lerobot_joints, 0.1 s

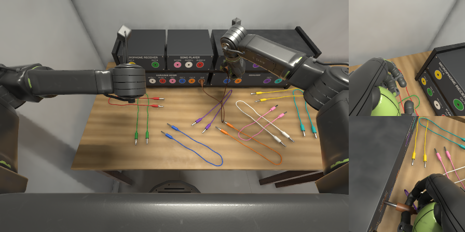R joints 77 31 -83 73 -125 91 -34, 624 -236 162, 35 28 -89, -9 -94 -33, 1, tips 18 35 106, 19 56 107, 7 45 63, -10 43 56, -22 42 51. L joints 81 36 -88 128 -145 116 0, 487 151 272, 71 -24 -66, -17 -97 17, 14, tips 17 -26 106, 18 -67 108, 6 -43 75, -10 -40 66, -21 -39 60. Torso joints 446. Base. Head 0 58. Camera 93 0 640, 52 0 -85, 0 -100 0
{"right_j1.pos": 77.1, "right_j2.pos": 31.4, "right_j3.pos": -82.7, "right_j4.pos": 73.2, "right_j5.pos": -124.9, "right_j6.pos": 90.8, "right_j7.pos": -33.6, "right_grip.pos": 1, "right_thumb_x.pos": 18.0, "right_thumb_y.pos": 34.9, "right_thumb_z.pos": 105.7, "right_index_x.pos": 19.1, "right_index_y.pos": 56.4, "right_index_z.pos": 107.5, "right_middle_x.pos": 6.6, "right_middle_y.pos": 44.7, "right_middle_z.pos": 62.7, "right_ring_x.pos": -10.1, "right_ring_y.pos": 42.9, "right_ring_z.pos": 55.6, "right_little_x.pos": -22.2, "right_little_y.pos": 41.5, "right_little_z.pos": 50.7, "left_j1.pos": 80.6, "left_j2.pos": 35.9, "left_j3.pos": -87.6, "left_j4.pos": 127.5, "left_j5.pos": -144.9, "left_j6.pos": 115.6, "left_j7.pos": 0.1, "left_grip.pos": 15, "left_thumb_x.pos": 16.8, "left_thumb_y.pos": -25.9, "left_thumb_z.pos": 106.0, "left_index_x.pos": 17.5, "left_index_y.pos": -67.0, "left_index_z.pos": 107.6, "left_middle_x.pos": 6.1, "left_middle_y.pos": -43.4, "left_middle_z.pos": 74.6, "left_ring_x.pos": -10.0, "left_ring_y.pos": -40.2, "left_ring_z.pos": 66.3, "left_little_x.pos": -21.3, "left_little_y.pos": -39.0, "left_little_z.pos": 59.9, "t1.pos": 446.3, "forward.pos": 0.0, "left.pos": 0.0, "turn_left.pos": 0.0, "pan.pos": 0.1, "tilt.pos": 58.3}

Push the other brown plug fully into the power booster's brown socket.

{"right_j1.pos": 77.5, "right_j2.pos": 30.0, "right_j3.pos": -82.7, "right_j4.pos": 70.0, "right_j5.pos": -124.9, "right_j6.pos": 89.9, "right_j7.pos": -35.1, "right_grip.pos": 0, "right_thumb_x.pos": 20.3, "right_thumb_y.pos": 50.1, "right_thumb_z.pos": 97.7, "right_index_x.pos": 21.6, "right_index_y.pos": 41.7, "right_index_z.pos": 98.3, "right_middle_x.pos": 6.6, "right_middle_y.pos": 45.2, "right_middle_z.pos": 62.4, "right_ring_x.pos": -10.3, "right_ring_y.pos": 43.7, "right_ring_z.pos": 55.0, "right_little_x.pos": -21.7, "right_little_y.pos": 42.3, "right_little_z.pos": 50.3, "left_j1.pos": 80.6, "left_j2.pos": 35.9, "left_j3.pos": -87.6, "left_j4.pos": 127.5, "left_j5.pos": -144.9, "left_j6.pos": 115.6, "left_j7.pos": 0.0, "left_grip.pos": 15, "left_thumb_x.pos": 16.8, "left_thumb_y.pos": -25.8, "left_thumb_z.pos": 106.0, "left_index_x.pos": 17.5, "left_index_y.pos": -67.1, "left_index_z.pos": 107.6, "left_middle_x.pos": 6.1, "left_middle_y.pos": -43.4, "left_middle_z.pos": 75.1, "left_ring_x.pos": -9.3, "left_ring_y.pos": -40.3, "left_ring_z.pos": 66.4, "left_little_x.pos": -20.6, "left_little_y.pos": -39.1, "left_little_z.pos": 59.9, "t1.pos": 446.3, "forward.pos": 0.0, "left.pos": 0.0, "turn_left.pos": 0.0, "pan.pos": 0.1, "tilt.pos": 58.2}
